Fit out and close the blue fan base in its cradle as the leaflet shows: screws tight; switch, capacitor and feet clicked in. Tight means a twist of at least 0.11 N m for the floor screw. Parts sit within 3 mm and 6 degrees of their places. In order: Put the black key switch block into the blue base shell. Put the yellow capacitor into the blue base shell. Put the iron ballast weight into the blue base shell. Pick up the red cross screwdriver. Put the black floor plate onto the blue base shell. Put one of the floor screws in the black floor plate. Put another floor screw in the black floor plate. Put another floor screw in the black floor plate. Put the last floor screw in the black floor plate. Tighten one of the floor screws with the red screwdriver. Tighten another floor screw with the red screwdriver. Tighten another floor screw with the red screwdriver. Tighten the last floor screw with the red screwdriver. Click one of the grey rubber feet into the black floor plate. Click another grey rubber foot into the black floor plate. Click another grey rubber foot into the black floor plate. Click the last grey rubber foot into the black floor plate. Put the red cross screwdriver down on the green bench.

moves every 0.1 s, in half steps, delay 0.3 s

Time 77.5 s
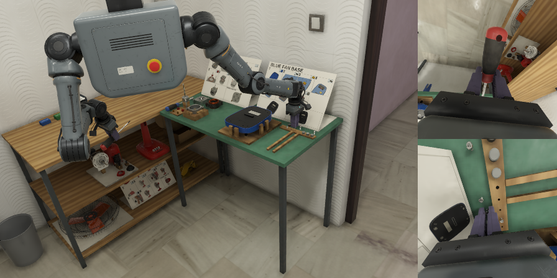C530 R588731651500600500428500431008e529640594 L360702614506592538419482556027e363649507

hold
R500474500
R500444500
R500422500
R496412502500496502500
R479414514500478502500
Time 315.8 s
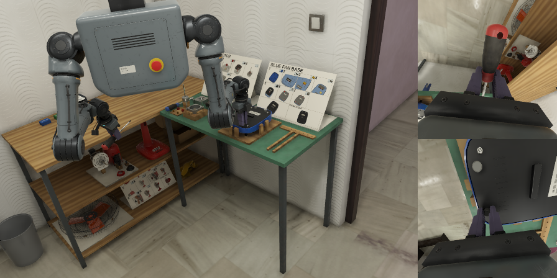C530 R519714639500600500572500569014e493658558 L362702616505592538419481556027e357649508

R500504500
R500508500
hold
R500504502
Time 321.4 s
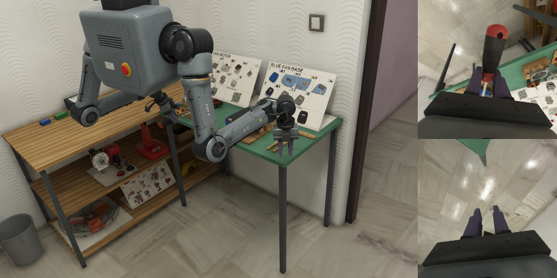C530 R555701540500600500599500489027e481656497 L435702645532592521490481598027e350649579

hold
hold
hold
L514502523498490500500
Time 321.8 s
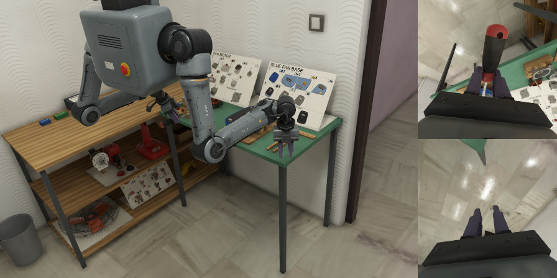C530 R554701539500600500599500489027e481656497 L436702645533592521491481598027e350649579

L530504547496478498500
L543506569494470497500
L548508579492466497500
L552506586492462497500
L552506588492460497500
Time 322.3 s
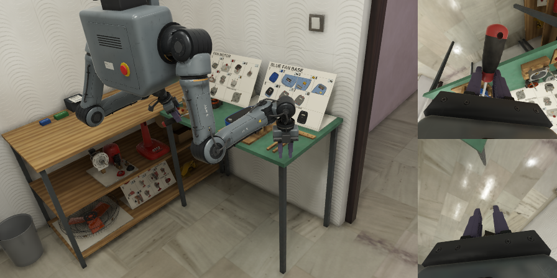C530 R554701539500600500599500489027e481656497 L439702650532592522483483597027e356652581

L552508588492462497500
L552512586490464497500
L552520582488468503500
L553530574485474509500
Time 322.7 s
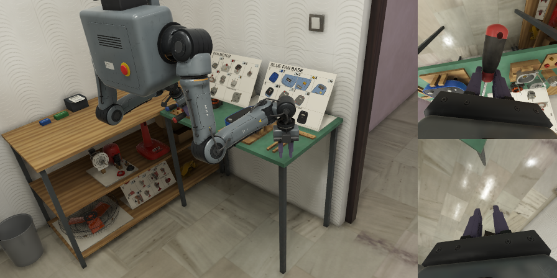C530 R554701539500600500599500489027e481656497 L450704668527593524456490589027e373657593

L554544566482482516500
L551554553478490520500
L546554545476496520500
L541552534478500520500
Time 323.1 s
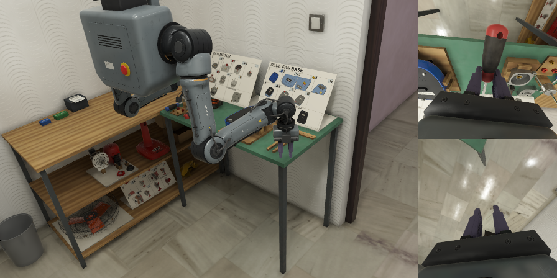C530 R554701539500600500599500489027e481656497 L461709686520596520436497577027e389657610

L528554523484500515500
L515556512491500507500
L502550502496500504500
L498534500
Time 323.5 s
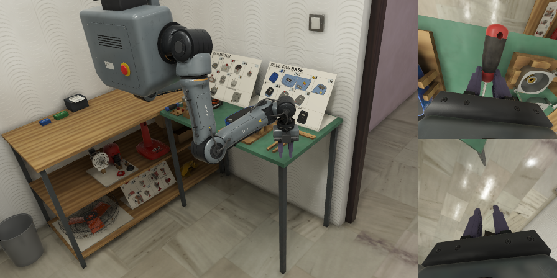C530 R554701539500600500599500489027e481656497 L473722697502600503433500574027e412645635

L500522500
L500518500
L500512498
hold
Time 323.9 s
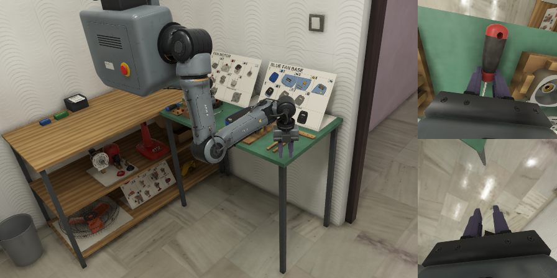C530 R554701539500600500599500489027e481656497 L474732698500600500433500574027e416640639

hold
hold
L500500500500500500519
hold
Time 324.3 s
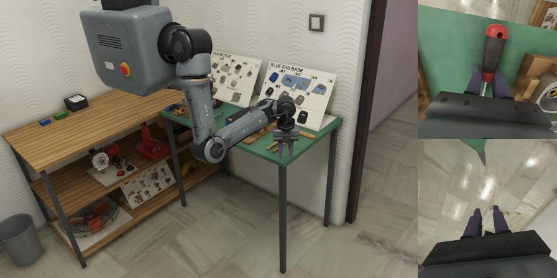C530 R554701539500600500599500489027e481656497 L474734698500600500433500574027e417640640

hold
hold
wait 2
L500492500
L500472500
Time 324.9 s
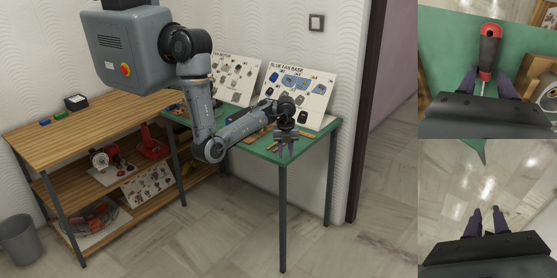C530 R554701539500600500599500489027e481656497 L474734698500600500433500574046e417640640

L498448500
L498428500
L496418496502500498500
L489416489505500494500
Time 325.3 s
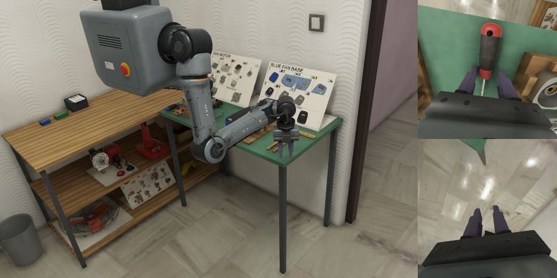C530 R554701539500600500599500489027e481656497 L474729698500600500433500574046e414642637

L478422480509500493500
L469432473513500489500
L467444471513502487500
L472460477511500491500
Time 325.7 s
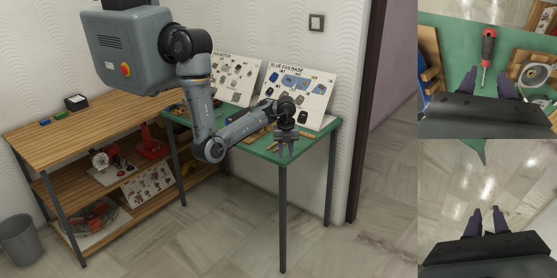C530 R554701539500600500599500489027e481656497 L472711696503600503433500574046e408649628

L483474486507500495500
L493488493
hold
L500502500500500500500
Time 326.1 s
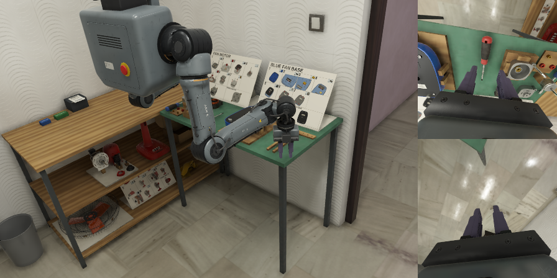C530 R554701539500600500599500489027e481656497 L466700691511599512433498574046e401654617

hold
hold
hold
hold
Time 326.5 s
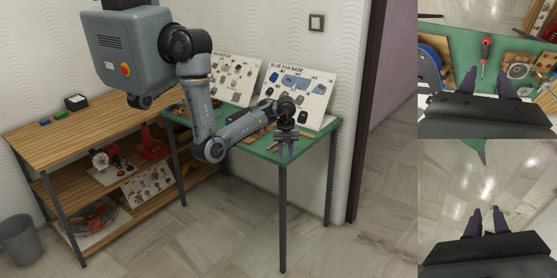C530 R554701539500600500599500489027e481656497 L465699690511599513433498574046e401655616

hold
hold
hold
hold
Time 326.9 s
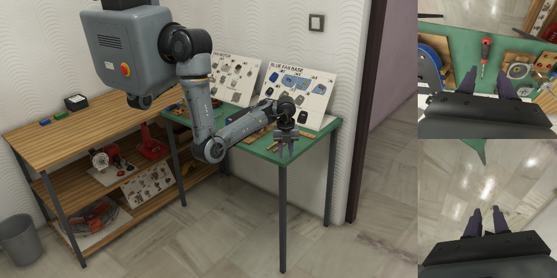C530 R554701539500600500599500489027e481656497 L465699690511599513433498574046e401655616

hold
hold
hold
hold
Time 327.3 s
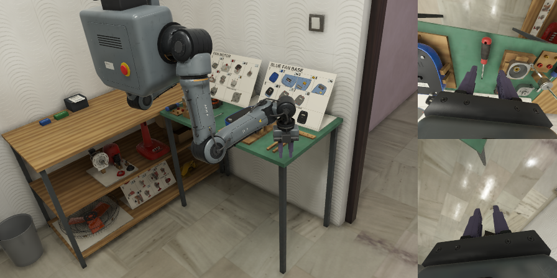C530 R554701539500600500599500489027e481656497 L465699690511599513433498574046e401655616

done
